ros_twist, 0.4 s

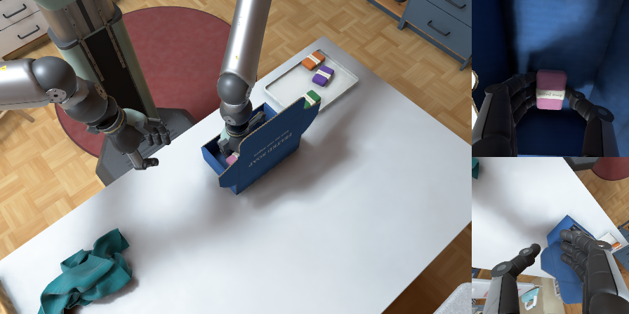R 518 -121 1050, 14 31 -94, -68 72 13, 32, tips 0 -25 145, 23 24 146, 0 24 146, -23 24 147. L 568 82 842, 0 0 -100, 100 -1 0, 44, tips 0 32 145, 23 -30 147, 0 -30 147, -23 -29 147. Base. Camera 1003 -242 1841, -39 28 -88, 64 77 -4

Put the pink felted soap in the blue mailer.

right_twist: {linear: {x: 0.000, y: 0.000, z: 0.000}, angular: {x: 0.00, y: 0.00, z: 0.00}}
right_gripper: {position: 0.032}
right_thumb: {thumb_x: 0.000, thumb_y: 0.000, thumb_z: 0.000}
right_index: {index_x: 0.000, index_y: 0.000, index_z: 0.000}
right_middle: {middle_x: 0.000, middle_y: 0.000, middle_z: 0.000}
right_ring: {ring_x: 0.000, ring_y: 0.000, ring_z: 0.000}
left_twist: {linear: {x: -0.001, y: -0.001, z: -0.001}, angular: {x: 0.00, y: 0.00, z: 0.00}}
left_gripper: {position: 0.050}
left_thumb: {thumb_x: 0.000, thumb_y: 0.008, thumb_z: 0.001}
left_index: {index_x: 0.000, index_y: -0.008, index_z: 0.001}
left_middle: {middle_x: 0.000, middle_y: -0.008, middle_z: 0.001}
left_ring: {ring_x: 0.000, ring_y: -0.005, ring_z: 0.000}
cmd_vel: {linear: {x: 0.000, y: 0.000}, angular: {z: 0.000}}
